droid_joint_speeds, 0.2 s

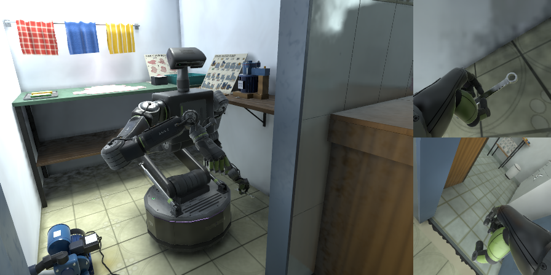R joints 66 50 -54 122 54 -90 52, 471 -183 607, 1 0 -100, 99 13 1, 23, tips 17 21 106, 17 73 107, 6 44 74, -10 40 66, -21 39 60. L joints -36 13 5 73 -33 -46 121, 47 448 78, -1 0 -100, 4 -100 -1, 3, tips 18 -31 106, 19 -54 108, 6 -44 68, -10 -41 60, -21 -40 55. Torso joints 14. Base. Camera 1093 -728 1027, -74 60 -32, 64 77 -3

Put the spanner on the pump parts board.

[-0.01, 0.02, 0.01, 0.01, 0.01, 0.02, 0.00, 0.75, 0.000, 0.000, 0.000, 0.000, 0.000, 0.000, 0.000, 0.000, 0.000, 0.000, 0.000, 0.000, 0.000, 0.000, 0.000, -0.01, 0.00, 0.00, 0.02, -0.01, -0.01, 0.01, 1.00, 0.000, 0.000, 0.000, 0.000, 0.000, 0.000, 0.000, 0.000, 0.000, 0.000, 0.000, 0.000, 0.000, 0.000, 0.000, 0.000, -0.036, -0.074, 0.00]
